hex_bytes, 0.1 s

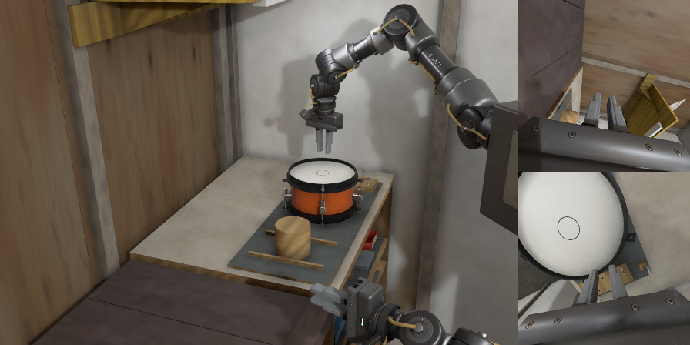R 188 646 1695, 0 100 -1, -79 0 62, 20. L 92 631 889, -78 2 63, -1 -100 1, 14. Camera 821, -1 39 92, 100 3 0

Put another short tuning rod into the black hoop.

72488B8517FA7F3873D0C800800800800800800E06
